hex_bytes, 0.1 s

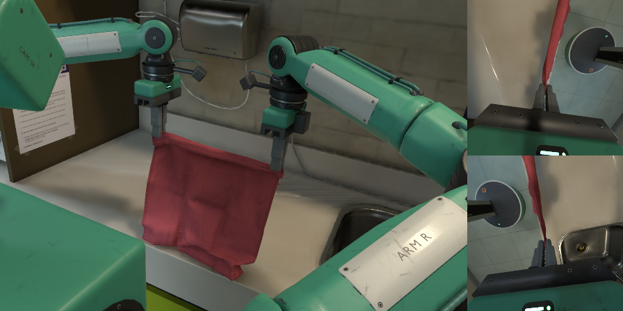R 113 315 661, -1 100 0, 47 0 88, 3. L -143 317 788, 0 100 0, -40 0 -91, 3. Camera 606, 4 42 91, 100 -8 0

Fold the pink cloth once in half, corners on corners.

8078B58D97CF7FA7F4F5F8007508DE82780080AF4D
